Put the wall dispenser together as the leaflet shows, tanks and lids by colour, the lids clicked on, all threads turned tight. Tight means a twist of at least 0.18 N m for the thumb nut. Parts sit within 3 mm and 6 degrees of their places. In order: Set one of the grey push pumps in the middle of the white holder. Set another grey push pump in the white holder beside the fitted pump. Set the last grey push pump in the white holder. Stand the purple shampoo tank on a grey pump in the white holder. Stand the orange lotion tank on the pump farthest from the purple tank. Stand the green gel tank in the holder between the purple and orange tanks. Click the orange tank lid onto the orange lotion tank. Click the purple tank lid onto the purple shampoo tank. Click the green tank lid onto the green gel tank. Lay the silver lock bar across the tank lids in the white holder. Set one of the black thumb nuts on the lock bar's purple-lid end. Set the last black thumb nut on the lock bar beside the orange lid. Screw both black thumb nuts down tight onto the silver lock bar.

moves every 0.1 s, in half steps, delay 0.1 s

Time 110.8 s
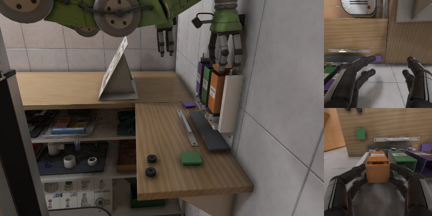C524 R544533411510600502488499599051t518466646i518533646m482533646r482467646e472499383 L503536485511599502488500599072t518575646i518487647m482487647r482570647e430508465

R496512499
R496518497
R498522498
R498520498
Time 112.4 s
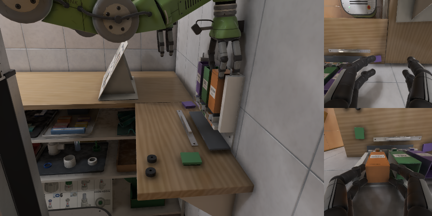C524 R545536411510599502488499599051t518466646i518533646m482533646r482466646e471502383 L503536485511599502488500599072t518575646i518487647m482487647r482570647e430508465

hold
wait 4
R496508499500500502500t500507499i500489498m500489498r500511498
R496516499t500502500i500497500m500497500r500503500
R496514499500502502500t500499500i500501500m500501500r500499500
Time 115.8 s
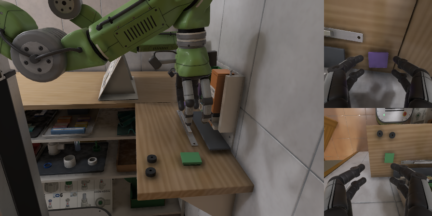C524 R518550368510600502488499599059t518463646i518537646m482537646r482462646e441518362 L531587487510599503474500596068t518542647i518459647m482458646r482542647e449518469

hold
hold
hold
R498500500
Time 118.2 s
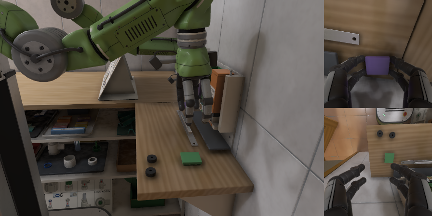C524 R518551368509600502488500599059t518463646i518537646m482537646r482462646e441518362 L531594487510599502474500597055t518534647i518463647m482464646r482535647e450519469

Lt500492498i500508499m500509499r500490498
Lt500486496i500517496m500517496r500481495
Lt500483496i500523495m500523495r500476494
Lt500486497i500521495m500521495r500480495
L498496500t500489497i500518496m500518496r500483496
L496482499t500490498i500516497m500516497r500485497
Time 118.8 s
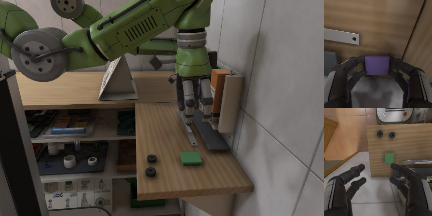C524 R518551368509600502488500599059t518463646i518537646m482537646r482462646e441518362 L531594487510599502474500597051t518531646i518465646m482465646r482532646e450519469

L494464497t500491498i500515497m500515497r500487497
L485440488500502500500i500514497m500514497
L473420476500506500500i500513498r500488498
L464404467500508500500t500492499m500513498
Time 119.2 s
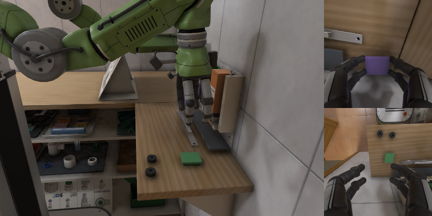C524 R518551368509600502488500599059t518463646i518537646m482537646r482462646e441518362 L530587487510599503474500597051t518532646i518465646m482465646r482532646e448519468

L461396461500508500500
L466392453500508502500
L473394446500510502500
L482396439500510502500
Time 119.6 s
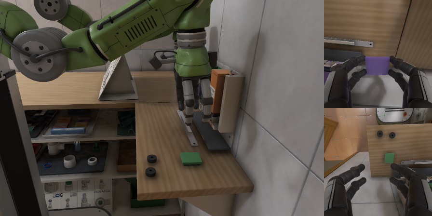C524 R518551368509600502488500599059t518463646i518537646m482537646r482462646e441518362 L522562477512599503481500598051t518532647i518465646m482465646r482533646e440516464

L491398434499508504500t500492498i500512498m500512498r500488498
L501400430499508504500i500511498m500511498r500489498
L514404427498508502500
L532412426498506502500
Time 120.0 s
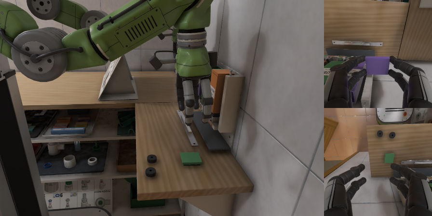C524 R518551368509600502488500599059t518463646i518537646m482537646r482462646e441518362 L521544465511599502486499599051t518532647i518465646m482465646r482533647e441508460

Re502502500 L552424428e560424474
L566454446i500512498m500513498r500488498e567436479
L569484467e565462484
L554508487e547486492
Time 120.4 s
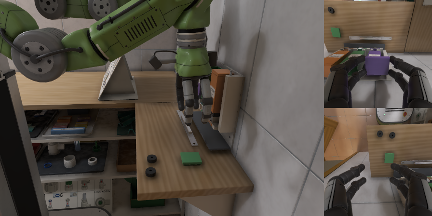C524 R518551368509600502488500599059t518463646i518537646m482537646r482462646e441518362 L531529451510599502489499599051t518532647i518465646m482465646r482533647e452494455

L536518499500498498500
L516514504
hold
hold
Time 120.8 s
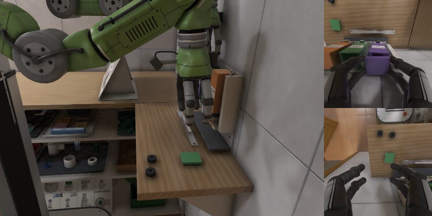C524 R518551368509600502488500599059t518463646i518537646m482537646r482462646e441519362 L540531449509600502488499599051t518532647i518465646m482466646r482533647e460492454

hold
hold
hold
hold
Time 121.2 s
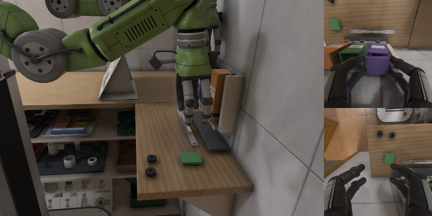C524 R518551368509600502488500599059t518463646i518537646m482537646r482462646e441519362 L539531449510599502488499599051t518532647i518465646m482466646r482533647e460493454

hold
L496498499
hold
hold
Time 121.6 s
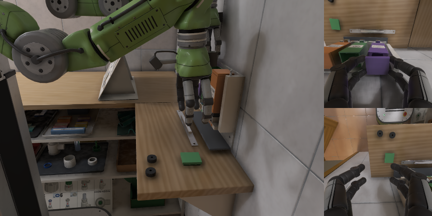C524 R518551368509600502488500599059t518463646i518537646m482537646r482462646e441519362 L540531449510599502488499599051t518532647i518465646m482466646r482533647e460493454

L498504502498504498500
L498510502498508498500
L497512504500508500500
L498510502500506500500
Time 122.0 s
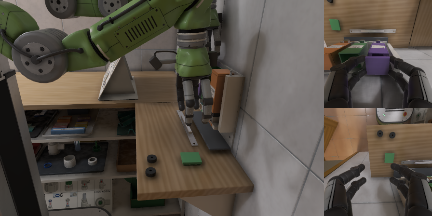C524 R518551368509600502488500599059t518463646i518537646m482537646r482462646e441519362 L540533449511599501491500600051t518532647i518465646m482466646r482533647e459494455

L498512502
L496520501
L496522501
L498520500
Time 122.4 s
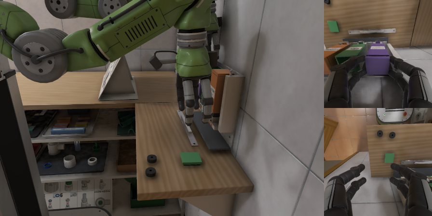C524 R518551368509600502488500599059t518463646i518537646m482537646r482462646e441519362 L540536450511599501493500600051t518532647i518465646m482466646r482533647e459496455

hold
hold
Lt500491498i500513498r500487497
L498514502m500514497r500486497
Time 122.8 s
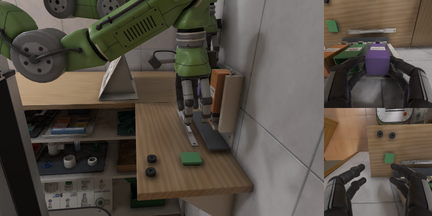C524 R517550368509600502488500599059t518463646i518537646m482537646r482462646e441519362 L540537449512599501493500600051t518532646i518465646m482466646r482533646e459496455

Lt500493499i500510499m500510498r500490498
Lt500498500i500503500m500504500r500497500
L498514502502502502500t500501500i500499500m500499500r500501500
Lt500502500i500499500m500499500r500502500
L496512503500500502500t500502500i500498500m500498500r500502500
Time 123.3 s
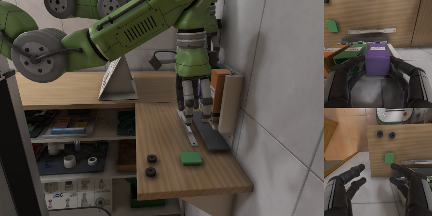C524 R518551368509600502488499599059t518463646i518537646m482537646r482462646e441519362 L540537449511599501494499600054t518533646i518463646m482464646r482533646e459496455

L496510503t500503500i500498500m500498500r500504501
L496508503m500498500
Li500499500r500505501
Lr500506501
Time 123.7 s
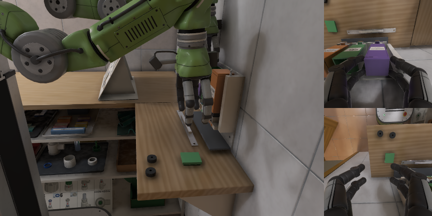C524 R518551368509600502488499599059t518463646i518537646m482537646r482462646e441519362 L540537449511599502494499600058t518536646i518461646m482462646r482533646e459497454

Lm500501500
Lr500507502
hold
Lr500508502
R499500504500498500500t500497500i500503500m500504500r500497500 L497504506r500508501
R501510508500484500500t500495500i500505500m500505500r500496500 L495492507r500508501
R502524514500468500500 L492476515i500501500r500509501
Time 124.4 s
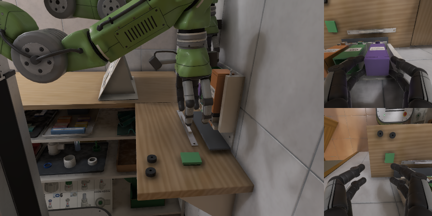C524 R518551368509600502488499599059t518462646i518538646m482537646r482462646e441519362 L540537449511599502494499600059t518536646i518461646m482463646r482535647e459496454

R503540521500450500500 L479462538i500502500
R503550525500436498500 L462460560
R503554527500428498500 L439478577498498502500r500504499
R504556529500424498500 L422496584500496502500t500501500r500497499
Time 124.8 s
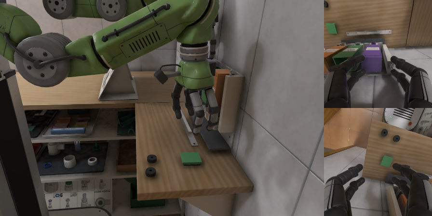C524 R519559371508600505455499589068t518458646i518542646m482541646r482459646e441521363 L536531456511599501494500600058t518536646i518462646m482463646r482542648e456494457

R504556529500424498500 L410514583500496502500r500495499
R506556527500426498500 L409522577500496502500
R506558527500424498500 L410528571500494502500
R506558527502426498500 L415528565
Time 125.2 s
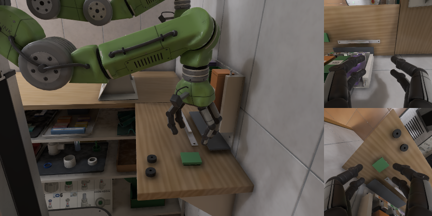C524 R521571377504600508415499552068t518458646i518542646m482541646r482459646e443523364 L519533473511599501491500600058t518537646i518463646m482463646r482539647e441499463

R505554523502432498500 L431522551501496504500
R505550521500442498500 L451516538
R504540515500460498500 L475508519500498502500
R501530508500476498500 L489502507
